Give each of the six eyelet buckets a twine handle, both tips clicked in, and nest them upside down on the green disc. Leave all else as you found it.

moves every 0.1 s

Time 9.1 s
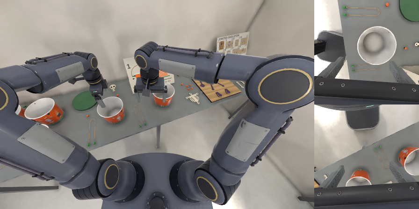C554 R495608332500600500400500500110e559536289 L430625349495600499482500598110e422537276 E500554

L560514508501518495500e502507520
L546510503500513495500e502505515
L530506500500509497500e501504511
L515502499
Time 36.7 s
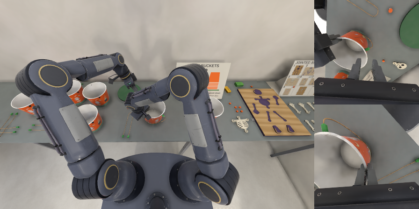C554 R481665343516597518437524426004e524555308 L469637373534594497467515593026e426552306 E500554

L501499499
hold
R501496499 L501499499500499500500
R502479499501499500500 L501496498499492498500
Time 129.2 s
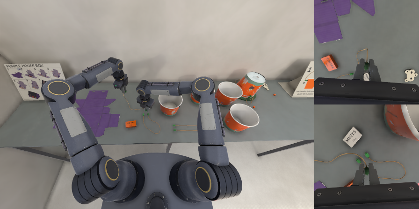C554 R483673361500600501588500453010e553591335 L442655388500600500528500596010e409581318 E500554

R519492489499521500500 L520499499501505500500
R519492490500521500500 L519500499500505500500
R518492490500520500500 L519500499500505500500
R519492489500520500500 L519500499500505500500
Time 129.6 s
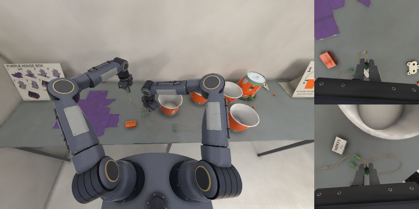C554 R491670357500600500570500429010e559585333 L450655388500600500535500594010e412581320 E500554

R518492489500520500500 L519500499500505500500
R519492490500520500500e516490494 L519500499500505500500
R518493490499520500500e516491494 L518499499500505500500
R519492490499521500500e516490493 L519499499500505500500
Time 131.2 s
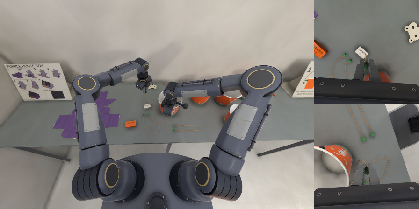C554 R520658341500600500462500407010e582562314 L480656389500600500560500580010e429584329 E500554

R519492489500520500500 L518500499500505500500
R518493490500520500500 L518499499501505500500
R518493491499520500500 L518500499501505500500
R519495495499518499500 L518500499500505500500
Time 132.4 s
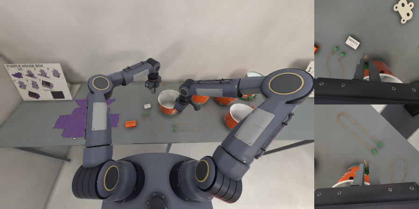C554 R539657345500600500429500429010e591557303 L495657389500600500571500571010e441587333 E500554

hold
hold
R501500501 L501500500
R507503508 L508503507
R515506517 L516506514500499500500
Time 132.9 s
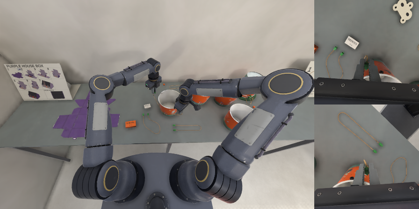C554 R540658346500600500430500429010e591558304 L496657390500600500571500571010e443588333 E500554

R520507522500499500500 L521508518
R519507521 L521507516
R509506515 L516506508
R500505509 L509504500
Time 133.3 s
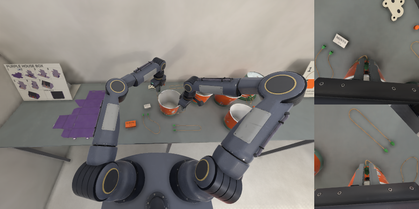C554 R546661354500600499430499428010e593562306 L503660396500600499570500571010e455594335 E500554

R496502504 L503502497
R498500501
hold
hold
hold
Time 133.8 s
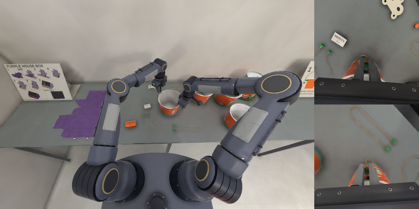C554 R546662356500600499430500428010e593563308 L505661396500600500570500571010e456594335 E500554

hold
R498499499 L498499498
hold
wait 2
R497499501 L501500497
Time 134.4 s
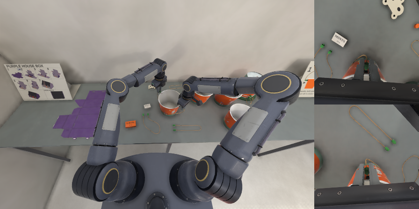C554 R546662356500600499430500428010e593563308 L505661396500600500570500571010e455594335 E500554

R494498502 L502500496
R494498502 L502500496
R496499502 L502499496
hold
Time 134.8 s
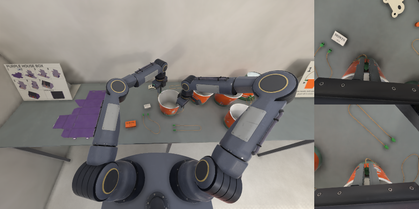C554 R544662357500600499430500428010e591564309 L506662394500600500570500572010e455594335 E500554

R498499501 L501499497
R498500500 L501500497
L501501497
R498501500 L501502497
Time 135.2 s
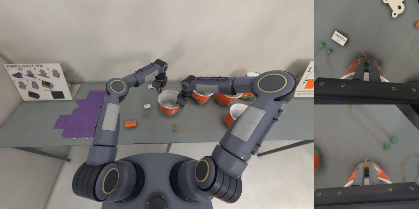C554 R544662357500600499430500428010e591564309 L506662394500600500570500572010e455594335 E500554

R498501501
R498501501 L501502498
R498501501 L502502497
hold
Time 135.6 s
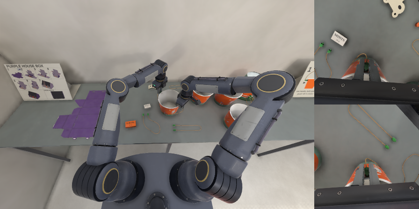C554 R544663357501600499430500429010e591564310 L506663395499600500570500572010e455594335 E500554

R497499500
R496499501 L502500496
R495499502 L503499495
R494499503 L505499494
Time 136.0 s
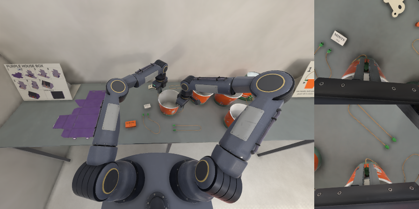C554 R544663358501600499430500429010e591564310 L506663394499600501570500572010e455594335 E500554

R493498504 L506499493
R493498504 L507499492
R493498505 L507500492
R493499505 L507500492
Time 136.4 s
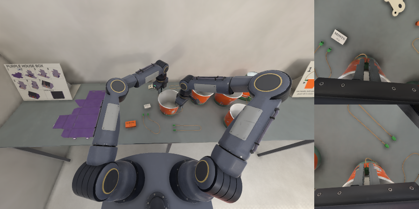C554 R543663358501600498430500429010e590565311 L507663393499600501569500572010e455593335 E500554

R493499505 L507500492
hold
R494499504 L507500493
R496499502 L505500495
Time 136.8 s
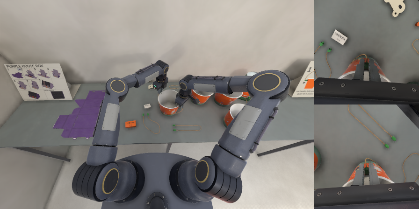C554 R543663359502600498430500429010e590565312 L507663393498600502569500572010e455593335 E500554

R499499499 L502500498
R501498497e507502497 L500500499
R502498497e506502497 L498499500e499507502
Le499506501
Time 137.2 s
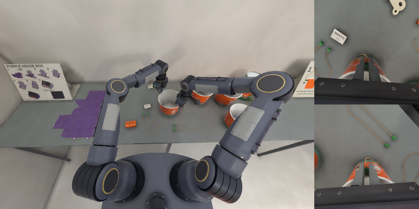C554 R543662358500600500430500428010e592565310 L507663393500600500570500571010e455594335 E500554

R501500497500500500500
L497499501
hold
R501500498499500499516 L497499501501499500520
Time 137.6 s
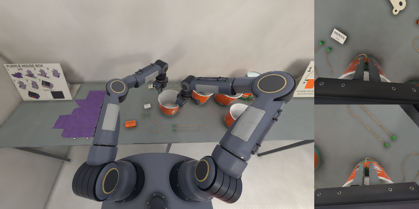C554 R543662358499600500430500428010e592565310 L507663393500600499570500571010e455595335 E500554

hold
hold
R500499498500500500500
R500499498
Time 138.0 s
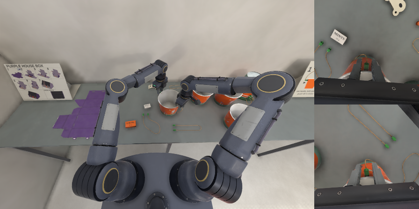C554 R543662358500600500430500428026e592565310 L507663394500600500570500572030e455595335 E500554

hold
hold
hold
R500496498 L499497499
R505477494 L498485500
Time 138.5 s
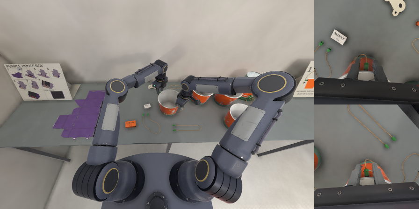C554 R543662357500600500430500428026e592564309 L507662394500600500570500572030e455594335 E500554

R509459490500501501500 L498473499500500500510
R508459491499507503500 L498468491502500499500
R502474495497513506500 L499475480503501498500
R498484499496516508500 L501487468505500495500
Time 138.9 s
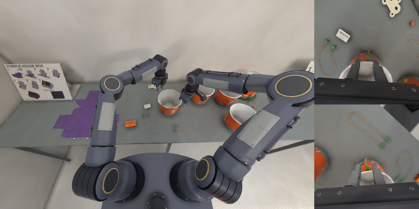C554 R546648355495600498424495435026e594557301 L506652391502600502570497572036e450587333 E500554

R497486500496517509500 L503496458506500494500
R496487500496518509500 L503501451506500493500e461479487
R496486501496519509500 L505502448506500493500e465481486
R496486501496518509500 L505503449506500493500e472482486
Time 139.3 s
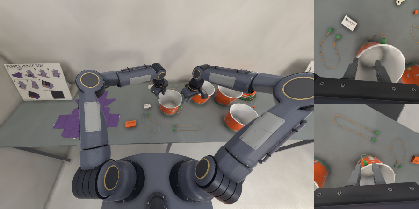C554 R545643355482598495412482457026e596556297 L508651373510599512569484571040e435577328 E500554

R496487502497517508500 L504502453506500493500e478482485
R497492501498511505500 L502501469504500495500e487489490
hold
L500500498
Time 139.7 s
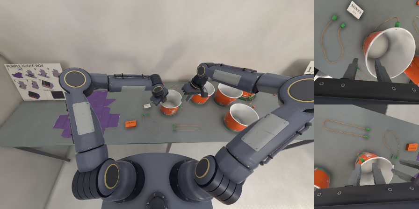C554 R544640356474596496408474472026e597556296 L509652360517597518567475570040e429571324 E500554

R500500499
hold
hold
hold
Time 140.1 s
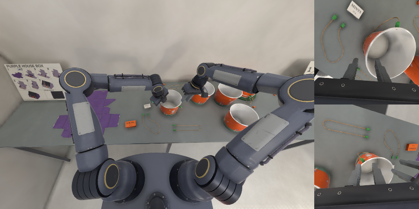C554 R544640356474596496408474472026e597556295 L509652360517597517567476570040e429572323 E500554

R500499498
hold
hold
hold
R498494500499507504500 L502512502
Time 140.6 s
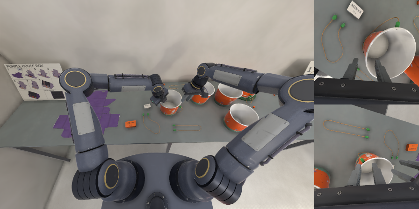C554 R544640356474596496408474472026e597555295 L509652360517597517567476570040e429572323 E500554

R496489501497515508500 L504525504
R497486503496519509500e507500492 L505531505
R496486503496518509500 L504526504500500500460
R496486502494517509500 L502517502
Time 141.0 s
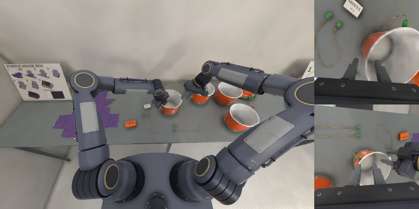C554 R543635357462593499408462495026e599555292 L511663362517597517567476570040e432577327 E500554

R496486501492516509500
R496486501490515509500
R496486500490514509500
R497491500493509506500
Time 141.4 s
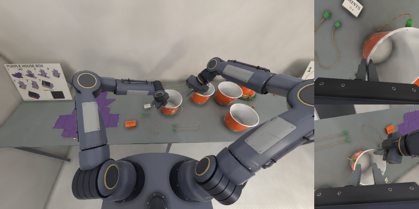C554 R542629358450587497415452521026e600555291 L511665362517597517567476570004e433578328 E500554

R499496499
hold
hold
hold
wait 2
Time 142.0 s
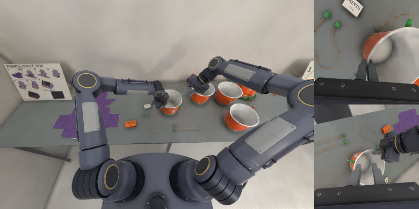C554 R542629358448586496416451524026e601555291 L511665362517597517567476570004e433578328 E500554

R498494500496506503500 L499478498500499499500
R496488501492512507500 L498458497500497498500e491482489
R496485501489516509500 L497453495500491496500e487479486
R496486501489515509500 L495466492499485493500
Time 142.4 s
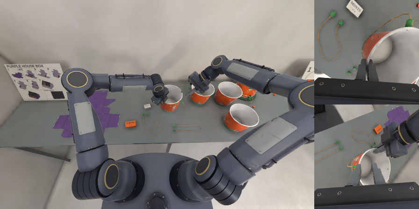C554 R540625359440580496427447543026e601555290 L511651361519596518560474575004e430573324 E500554

R496485502489515509500 L494470492498482491500
R496485502490516509500 L493470491498482491500
R497485502490516509500 L494470491498482491500
R497485502489515509500 L494472491498483491500
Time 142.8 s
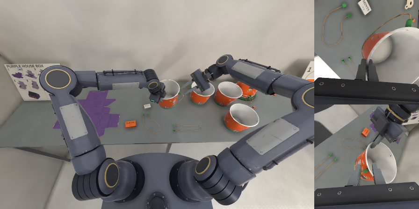C554 R539619360430571499446447565026e602555289 L508639358526594522535470589004e424564317 E500554

R497485502487513509500 L494476491497484489500
R496485501486511509500 L494483491496486487500
R496485501485510509500 L496489492496489485500
R496485501484509509500e504508505 L497492493496491483500e474507490
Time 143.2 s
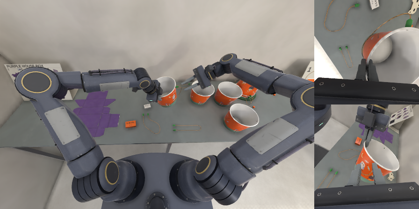C554 R538613361421561497464457583026e603556289 L506633355539589523512470595004e416560309 E500554

R497485501484509509500 L498494493495492482500
R497485501484510509500 L498495492495493482500
R497484501485510509500 L497495492496493482500
R497484501485510509500 L497495492496492482500
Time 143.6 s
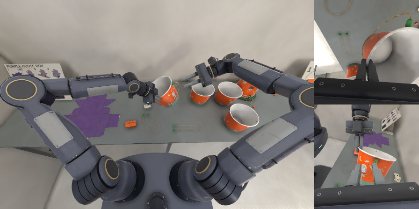C554 R537607362413550496481474595026e604557290 L506631352559578523494476597004e405564305 E500554

R497484502484510510500 L497494493495492481500
R497485502484509509500 L497495493495493482500
R498485502484510509500 L496495492497495481500
R498486502486509509500 L497494491498497480500
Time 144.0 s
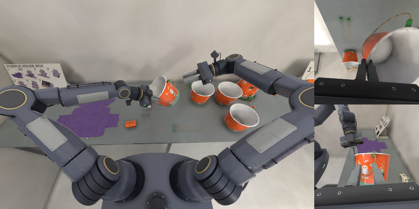C554 R536601363407537499496494600026e604557290 L504629349575562525481485597004e395570300 E500554

R498490501491506506500 L496494490499499480500
R495496499 L496494491500500480500
R479497497 L495493491501500480500
R462495495500500500500 L495493491501500480500
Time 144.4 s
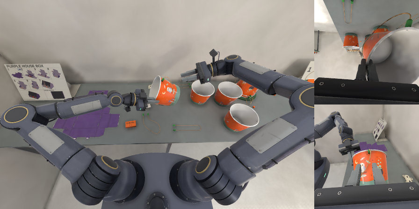C554 R531599363406534500500500600026e604557290 L503626346589538525476491597004e382590297 E500554

R451493495 L494492491501501479500
R449494495e489497509 L494493490500501479500
R450494495e489499511 L494493491500500479500
R454495494 L495493491500500481500
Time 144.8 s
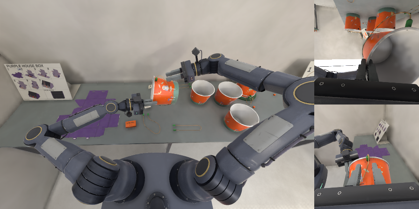C554 R511596362406534500500500600026e599555293 L500623343596511525475498597004e376621291 E500554

R470496496 L497494494501500488500
L499497497501500495500
hold
L501500499
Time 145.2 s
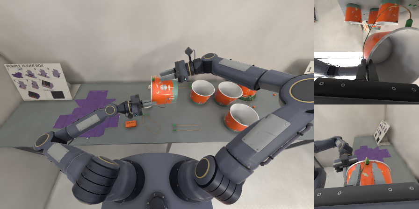C554 R505596361406534500500500600026e597554295 L500622342597503525475499597004e377634287 E500554

hold
hold
L501500499
L502500499
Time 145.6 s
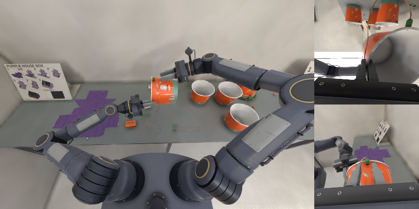C554 R505596361406534500500500600026e597554295 L500623342597503525475499597004e377633288 E500554

hold
hold
L500500499
hold
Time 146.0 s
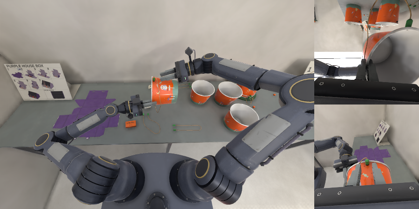C554 R505596361406534500500500600026e597554295 L500623342597503525475499597004e377633288 E500554

hold
hold
B500498500
B499489501
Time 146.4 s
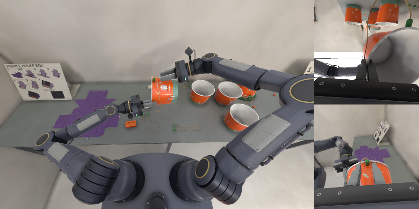C554 R506596361406534500500500600026e597554295 L500623342597503525475499597004e377634288 E500554

B498475502
R504499499 B497460503
B496449503
L502499499 B495440504
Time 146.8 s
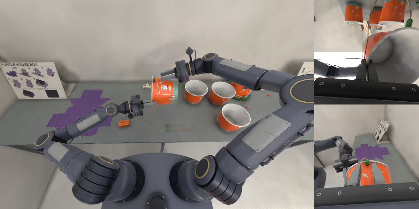C554 R506596361406534500500500600026e594555295 L501623342597503525475499597004e374633288 E500554

B495437504
B495437504
B495441504
B496449503
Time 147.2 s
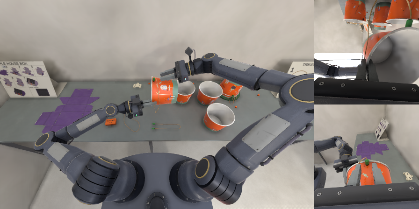C554 R505596361406534500500500600026e594555295 L500623342597503525475499597004e374633288 E500554

B497459502
B498472501
B499487501
B500492501
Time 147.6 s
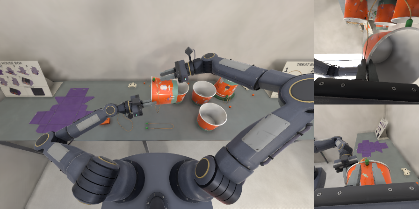C554 R505596361406534500500500600026e596555295 L500623342597503525475499597004e376634288 E500554

B500486500
B500474500
B500463500
B501452500
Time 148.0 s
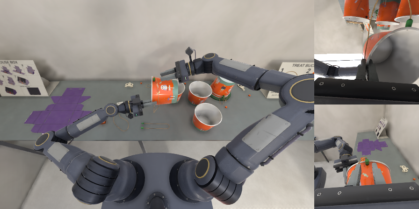C554 R506596361406534500500500600026e595555295 L501623342597503525475499597004e375633288 E500554

B501444500
B501438500
B501433500
B501431500
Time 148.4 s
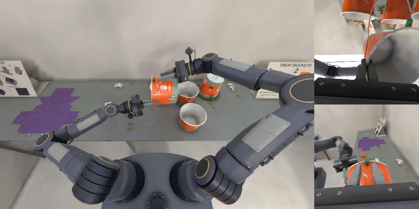C554 R506596361406534500500500600026e594555295 L500623342597503525475499597004e374633288 E500554

B501428500
B501431500
B501433500
B500440500
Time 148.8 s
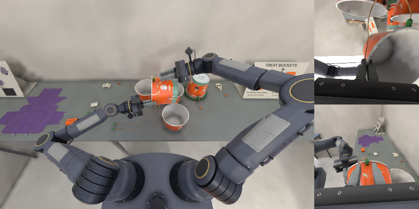C554 R505596361406534500500500600026e593555295 L500623342597503525475499597004e373633288 E500554

B500446500
B501455500
B501465500
B500476500
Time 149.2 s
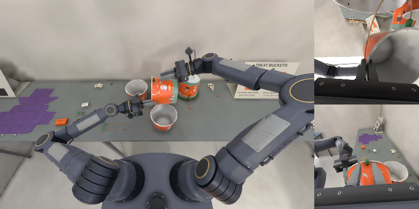C554 R505596361406534500500500600026e595555295 L500623342597504525475499597004e375633288 E500554

B500488500
hold
hold
hold
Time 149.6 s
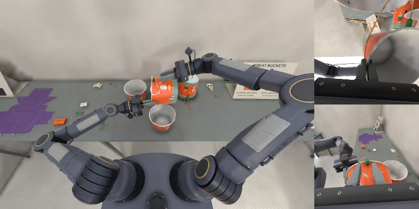C554 R505596361406534500500500600026e597554295 L500623342597503525475499597004e377634288 E500554

hold
R490504499500500501500
R479508499
R474509499
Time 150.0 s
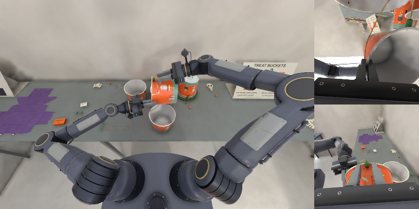C554 R500598361406533500500500600026e596556297 L500623342597503525475499597004e377633288 E500554

R478507499
R487504498500500500500
hold
hold
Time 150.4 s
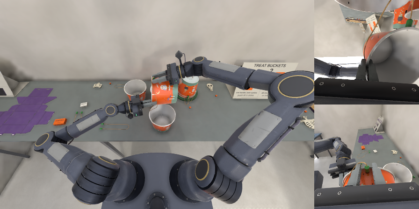C554 R495599361406533500500500600026e594557300 L500623342597503525475499597004e377633288 E500554

R501499499500500500474
hold
R500499499
hold
